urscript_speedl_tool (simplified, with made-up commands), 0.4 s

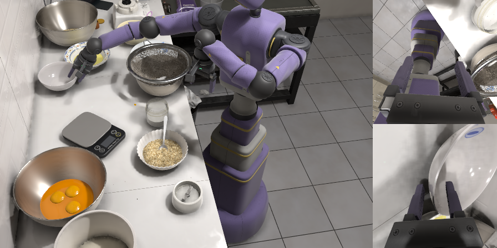R -426 1041 1277, -55 83 -3, -83 -56 -3, 34. L 74 873 1043, 0 100 0, -82 0 57, 68. Camera 1081, 2 71 70, 100 -2 0

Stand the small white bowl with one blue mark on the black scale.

right: speedl(in_tool([0.000, -0.004, 0.019, 0.00, 0.00, 0.00]), a=5)
right: rq_move(126)
left: speedl(in_tool([0.000, -0.001, 0.000, 0.00, 0.00, 0.00]), a=5)
left: rq_move(0)
